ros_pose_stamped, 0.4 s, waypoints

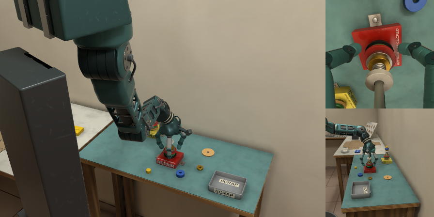R 495 221 61, 0 1 -100, -95 30 0, 67, tips 0 -42 153, 36 21 153, -37 21 152. Base. Camera -330 -638 949, 59 64 -50, 73 -68 -2
pose: {position: {x: 0.4952, y: 0.2211, z: 0.0609}, orientation: {x: -0.592, y: 0.806, z: 0.003, w: 0.001}}
gripper: {position: 0.0675}
thumb: {thumb_x: 0.0000, thumb_y: -0.0420, thumb_z: 0.1526}
index: {index_x: 0.0363, index_y: 0.0210, index_z: 0.1528}
middle: {middle_x: -0.0365, middle_y: 0.0211, middle_z: 0.1523}
base: {forward: 0.0000, left: 0.0000, turn_left: 0.000}

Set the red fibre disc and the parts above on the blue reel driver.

pose: {position: {x: 0.4953, y: 0.2212, z: 0.0618}, orientation: {x: -0.592, y: 0.806, z: 0.003, w: 0.001}}
gripper: {position: 0.0672}
thumb: {thumb_x: 0.0000, thumb_y: -0.0424, thumb_z: 0.1526}
index: {index_x: 0.0362, index_y: 0.0214, index_z: 0.1528}
middle: {middle_x: -0.0366, middle_y: 0.0211, middle_z: 0.1526}
